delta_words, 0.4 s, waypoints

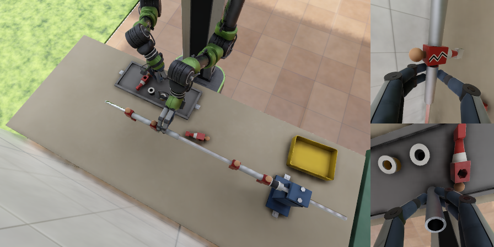R -137 847 562, 0 100 -1, -80 0 60, 12, tips 0 -16 144, 12 13 146, -12 14 146. L -91 758 261, -40 47 -79, 21 88 42, 17, tips 0 16 144, 12 -18 146, -12 -18 146. Base. Camera 889, -1 94 35, 100 1 0

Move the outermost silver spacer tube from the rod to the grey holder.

R right 1 down 1 open 9t500495500i500505500m500505500 L left 46 away 24 close 15t500487495i500512496m500512495 B500500500
